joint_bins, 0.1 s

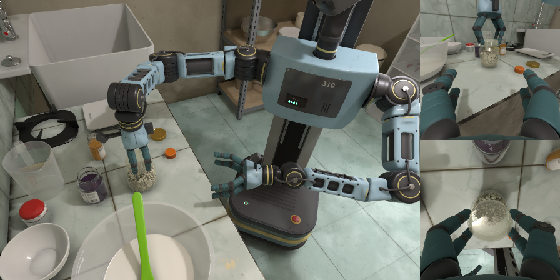R joints 81 68 -64 86 -95 107 -27, 487 -430 114, 0 0 -100, -73 -68 0, 60, tips 19 -38 131, 19 39 131, -19 39 131, -19 -38 131. L joints 52 19 -81 103 21 -12 123, 420 -208 70, 27 -95 -12, -96 -27 0, 111, tips 19 64 131, 19 -64 131, -19 -64 131, -19 64 131. Torso joints 462. Camera 931 -73 731, -68 -22 -70, -35 94 4

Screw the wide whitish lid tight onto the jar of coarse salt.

128 127 130 141 133 130 125 104 128 128 128 128 128 128 128 128 128 128 128 128 129 119 128 119 129 128 127 254 128 128 128 128 128 128 128 128 128 128 128 128 128
